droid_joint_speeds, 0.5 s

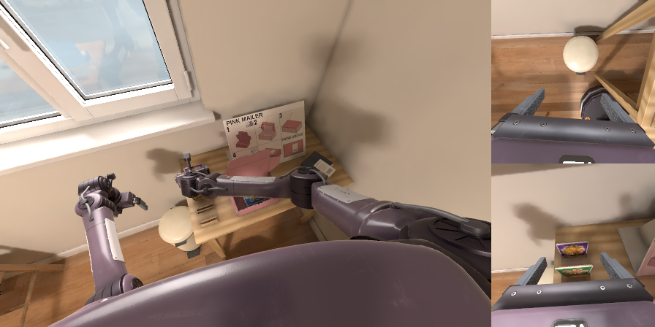R joints 45 5 -85 70 1 -60 79, 580 108 141, 72 9 -69, 12 -99 0, 105. L joints 13 6 23 76 -9 -90 -14, 493 393 74, 0 0 -100, 0 -100 0, 110. Torso joints 853. Base. Head -14 55. Camera 126 -16 793, 56 -14 -82, -24 -97 0

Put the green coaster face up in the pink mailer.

[-0.05, -0.10, -0.11, -0.30, 0.11, 0.21, 0.00, 0.07, 0.00, 0.00, 0.00, 0.00, 0.00, 0.00, 0.00, 0.00, 0.000, 0.000, 0.000, 0.000, 0.00, 0.00]
